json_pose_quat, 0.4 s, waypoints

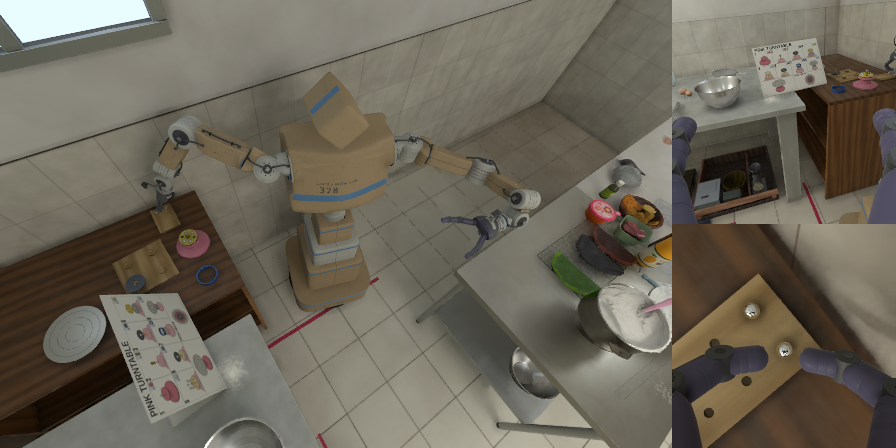R -171 -764 45, -16 -39 -91, -93 38 0, 20, tips 0 -19 130, 0 18 131. L 435 291 368, 8 -99 -7, -100 -7 -5, 126, tips 0 75 146, 0 -74 147. Base. Camera 786 -300 1235, -48 20 -85, 27 96 7
{"right": {"position": [-0.171, -0.764, 0.045], "rotation": [0.181, 0.545, -0.810, 0.120], "gripper": 0.020, "thumb": [0.000, -0.019, 0.130], "index": [0.000, 0.018, 0.131]}, "left": {"position": [0.435, 0.291, 0.368], "rotation": [0.452, 0.524, -0.510, 0.511], "gripper": 0.126, "thumb": [0.000, 0.075, 0.146], "index": [0.000, -0.074, 0.147]}, "base": [0.000, 0.000, 0.000]}

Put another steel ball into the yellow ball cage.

{"right": {"position": [-0.172, -0.764, 0.014], "rotation": [0.183, 0.544, -0.809, 0.124], "gripper": 0.022, "thumb": [0.000, -0.020, 0.130], "index": [0.000, 0.019, 0.131]}}
